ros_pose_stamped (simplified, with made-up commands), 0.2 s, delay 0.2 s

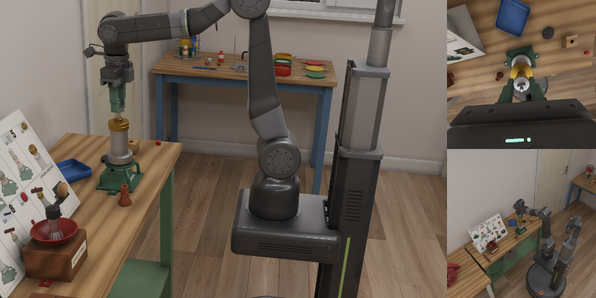R 522 -19 241, 0 -1 -100, -17 -99 1, 31. Base. Camera 89 1390 737, 8 -92 -39, -99 -11 5
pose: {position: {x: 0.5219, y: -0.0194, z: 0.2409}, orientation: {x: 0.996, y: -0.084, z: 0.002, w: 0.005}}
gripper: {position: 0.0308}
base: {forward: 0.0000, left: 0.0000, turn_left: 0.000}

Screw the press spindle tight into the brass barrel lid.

pose: {position: {x: 0.5221, y: -0.0202, z: 0.2345}, orientation: {x: 0.895, y: -0.446, z: 0.000, w: 0.006}}
gripper: {position: 0.0209}
base: {forward: 0.0000, left: -0.0001, turn_left: 0.000}
